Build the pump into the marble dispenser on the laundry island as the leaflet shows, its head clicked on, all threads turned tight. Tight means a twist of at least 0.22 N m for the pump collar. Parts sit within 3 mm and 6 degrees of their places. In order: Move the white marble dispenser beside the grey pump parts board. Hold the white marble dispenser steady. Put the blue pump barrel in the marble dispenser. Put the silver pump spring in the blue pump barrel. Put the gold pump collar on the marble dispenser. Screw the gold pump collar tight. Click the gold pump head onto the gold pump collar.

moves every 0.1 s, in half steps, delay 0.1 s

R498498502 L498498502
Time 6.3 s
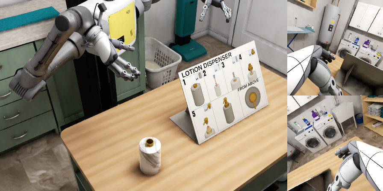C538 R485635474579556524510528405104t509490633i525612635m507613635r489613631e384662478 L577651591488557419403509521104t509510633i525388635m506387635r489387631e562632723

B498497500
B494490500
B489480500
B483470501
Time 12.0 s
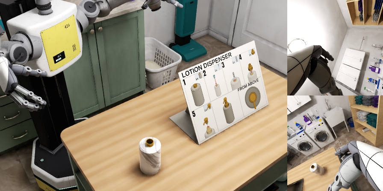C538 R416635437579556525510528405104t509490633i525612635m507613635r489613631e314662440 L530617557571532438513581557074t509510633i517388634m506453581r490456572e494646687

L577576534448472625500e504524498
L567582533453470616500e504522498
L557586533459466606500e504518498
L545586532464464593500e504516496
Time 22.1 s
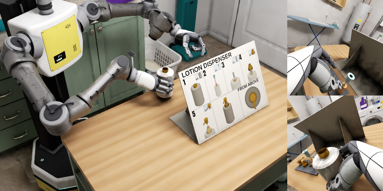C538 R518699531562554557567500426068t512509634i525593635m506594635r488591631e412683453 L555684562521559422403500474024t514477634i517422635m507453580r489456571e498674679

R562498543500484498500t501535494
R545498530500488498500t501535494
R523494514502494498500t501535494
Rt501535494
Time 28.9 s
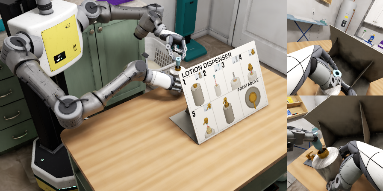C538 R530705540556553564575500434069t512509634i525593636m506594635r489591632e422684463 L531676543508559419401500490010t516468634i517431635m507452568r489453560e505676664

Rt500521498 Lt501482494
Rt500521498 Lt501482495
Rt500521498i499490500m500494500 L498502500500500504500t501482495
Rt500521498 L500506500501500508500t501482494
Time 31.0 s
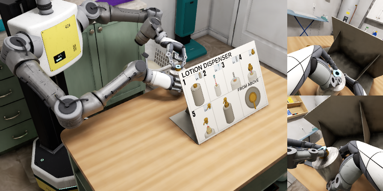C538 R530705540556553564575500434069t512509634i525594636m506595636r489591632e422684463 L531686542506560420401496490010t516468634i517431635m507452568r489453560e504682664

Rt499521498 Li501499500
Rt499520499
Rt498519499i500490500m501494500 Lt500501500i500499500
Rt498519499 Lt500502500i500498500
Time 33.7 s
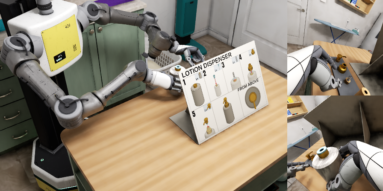C538 R530705540556553564575500434069t512509634i525593636m506595636r489591632e422684463 L561705569546558433418500443017t515473634i517426635m507453580r489457571e497692672

Rt498522498
Rt498522498
Rt498522498
Rt498522498 L507504485
Rt498522498 L521514464
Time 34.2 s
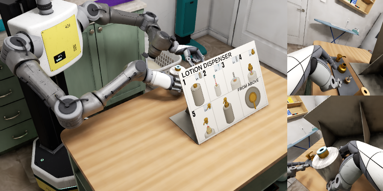C538 R530705540556553564575500434069t512509634i525593636m506595636r489591632e422684463 L561705568546558433418500443017t515473634i517426635m507453580r489457571e497692671

Rt498522498 L532520449e517520442
Rt498522498 L532520449e517516442
Rt498522497m500493499 L527516458e514514451
Rt498522497 L519512468e509512461
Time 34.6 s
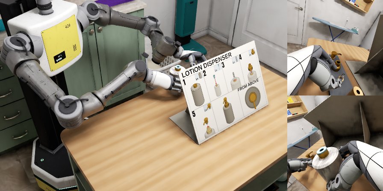C538 R530705540556553564575500434069t512509634i525593636m506595636r489591632e422684463 L567709560546558433418500443017t515473634i517426635m507453580r489457571e500695662

Rt498522498 L512508479
Rt497521498r501497499
Rt497520499i500490500m500494500
Rt497519499
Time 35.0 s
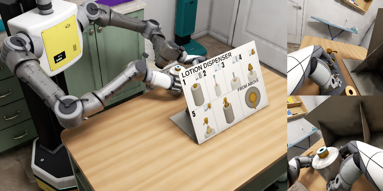C538 R530705540556553564575500434069t512509634i525593636m506594635r489591631e422684463 L571711555546558433418500443017t515473634i517426635m507453580r489457571e501697657

Rt497519499i499491500r500497500
Rt497521498i499490500 Lt501497500i500503500
Rt497522497i499489499 Lt501496500i500505500
Rt497522497
Rt497522497 Lt500497500i500505500
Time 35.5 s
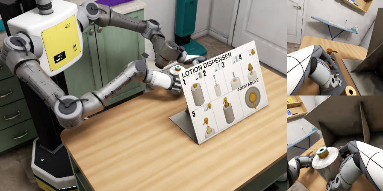C538 R530705540556553564575500434069t512509634i525593635m506595636r489591631e422684463 L571711555546558433418500443012t515469634i517429635m507453580r489457571e501697657

Rt497521498 Lt500497500i500505500
Rt497520498i499490500 Li500505500
Rt497518499i499491500 Lt500497500i500505500
Rt497517499i499492500m500495500 Lt501497500i501505500
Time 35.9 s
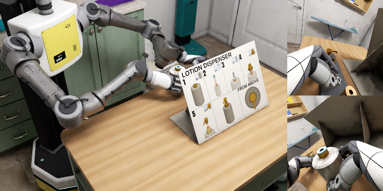C538 R530705540556553564575500434069t512509634i525593635m506595636r489591631e422684463 L571711555546558433418500443006t516466634i517435636m507453580r489457571e501697657

Rt497517499 Lt501497500i501505500
Rt497519498i500491500 Lt501497501i501506500
Rt497520498i500490500m501494499 Lt500497501
Rt497520498 Lt500497499i500505498
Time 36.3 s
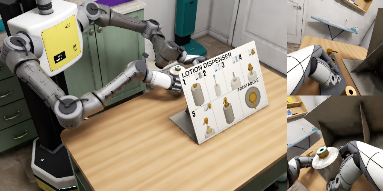C538 R530705540556553564575500434069t512508634i525593635m506595636r489591631e422684463 L571711555546558433418500443002t516464635i518440636m507453580r489457571e501697657

Rt497520498 Lt500492497i501509496m500500497r500500498
Rt497520498 Lt501487495i502512495r500500497
Rt497519498i499491500m500494500 L496486500t501487496m500500496r500500497
Rt497519499 L496464500t501486496i502512496m500500497r500500497
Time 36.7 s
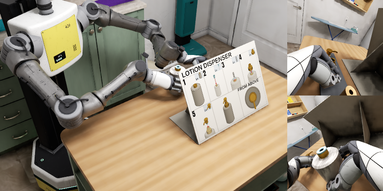C538 R530705540556553564575500434069t512508634i525593635m507594635r489591631e422684463 L571711555546558433418500443000t516463634i518441635m507453577r489457568e501697657

Rt497519499 L492440497500502500500t501487496m500500497r500500497
Rt497519498 L482420495500504500500t501487496i502513495m500500497r500500497e518460499
Rt497521498i499490500 L465408491500510500500t501487496m500500497r500499497e518452505
Rt497522497i499489499 L447410484500518500500t501487496m500500497r500499497e515454509
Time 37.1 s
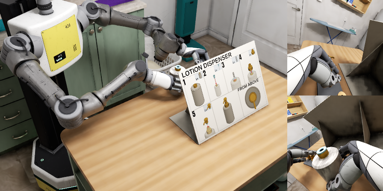C538 R530705540556553564575500434069t512508634i525593636m507594636r489591631e422684463 L568698554545558432416500445000t516463634i518441636m507453573r489456565e503692657

Rt498522497m500493499 L436414479500524500500t501487496m500500497r500499497e511460509
Rt497522498 L432416480500524500500t501487496m500500497e511458507
Rt497521498i499490500m500494499 L424424478500526500500t501487496m500499497r500499498
Rt497519499i499491500 L416436475500528500500t501487496
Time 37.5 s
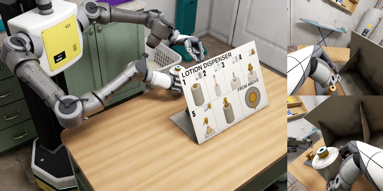C538 R530705540556553564575500434069t512509634i525593635m507594635r489591631e422684463 L555681550534557425409500459000t516463634i518441635m507453569r489455561e505683659

Rt497517499i499492500m500495500 L413458473500528502500t501487496m500499499r500498499
Rt497517499 L418482475502524500500t501487496
Rt497518498 L428500478500520500500t501487496e500504500
Rt497520498i499490500m500494500 L442510483500516500500t501487496
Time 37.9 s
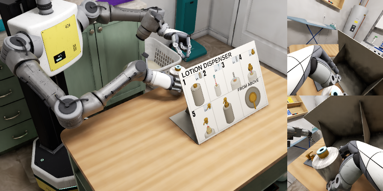C538 R530705540556553564575500434069t512508634i525594635m506595636r489591631e422684463 L537674544520558421403501476000t516463634i518441635m507451568r489453560e506679660

Rt497520498 L461510489500510502500t501487496
Rt497520498 Lt501487496
Rt497519498 L492500497500502500500t501487496
Rt497520498 Lt501487496
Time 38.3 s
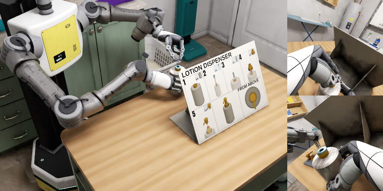C538 R530705540556553564575500434069t512509634i525593635m506595636r489591631e422684463 L531676542515558420402500481000t516463634i518441635m507451568r489453560e506680659

Rt497520498 Lt501487496
Rt497519498 L500500500496500504500t501487496
Rt497519498 L502504502491500511500t501487496
Rt497519498 L502508502491500513500t501487496
Rt497520498 L500508502495500506500t501487496
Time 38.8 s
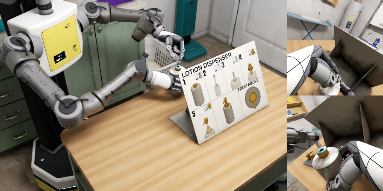C538 R530705540556553564575500434069t512509634i525593635m506595636r489591631e422684463 L531677542513556418402496482000t516463634i518441635m507451568r489453560e506681660

Rt497519498 L498506500t501487496
Rt497519498 L496506500t501487496i502512496
Rt497519498 L496504500t501487496
Rt497519498i500491500 Lt501487496
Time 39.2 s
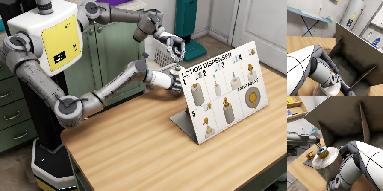C538 R530705540556553564575500434069t512509634i525593635m506595636r489591631e422684463 L532678543511554417402493482000t516463634i518441636m507451568r489453560e505683661

Rt497519498 L498500498t500487496i502513495
Rt497519498 Lt500487496
Rt497519498 Lt500487496
Rt497519498 L496502500t500487496
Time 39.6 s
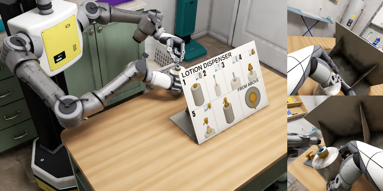C538 R530705540556553564575500434069t512509634i525593635m506595636r489591631e422684463 L532679542511554417402493482000t516463634i518441636m507451568r489453560e504684661

Rt497519498 L496510500t500487496
Rt497519498 L496516500t500487496
Rt497519498 L498518500t500487496
Rt497519498 L498514500t500487496
